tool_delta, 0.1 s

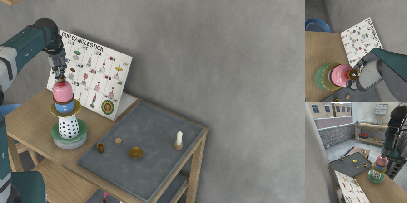R -320 799 1095, 9 97 -24, 2 24 97, 22, tips 15 21 124, 16 73 125, 6 44 73. Base. Camera 1121, 2 64 77, 100 -3 0

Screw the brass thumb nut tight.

R503500500491464457492t501506500i500495500m500500501 B500500500
